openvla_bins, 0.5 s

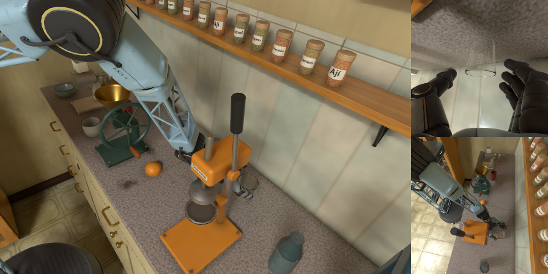R 137 163 912, 66 48 57, -21 -62 76, 101, tips 0 -63 176, 30 61 178, 0 61 178, -30 61 178. Camera 799, 9 -77 -64

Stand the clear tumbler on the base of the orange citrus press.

138 146 144 133 136 127 169 128 128 128 128 128 128 128 128 128 128 128 128
